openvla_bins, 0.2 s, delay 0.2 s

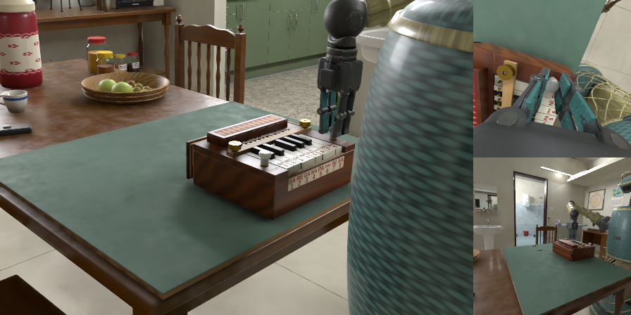R 214 -70 1194, -3 93 37, 71 28 -65, 22. Base. Camera 508, 3 -93 -36

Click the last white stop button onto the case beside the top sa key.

128 125 127 128 128 128 70 128 128 128
